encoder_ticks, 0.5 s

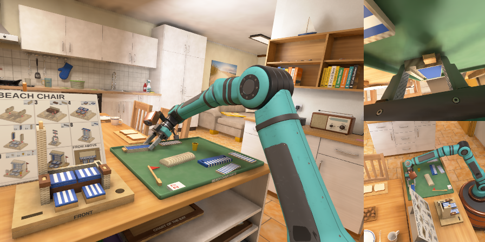R joints -14 27 85 46 79 -110, 815 355 823, -25 66 -70, -94 -35 0, 55. Base. Camera -127 427 1136, 95 -24 -18, -22 -97 9
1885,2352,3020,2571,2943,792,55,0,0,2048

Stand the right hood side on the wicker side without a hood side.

1873,2318,3000,2538,2962,843,46,0,0,2048
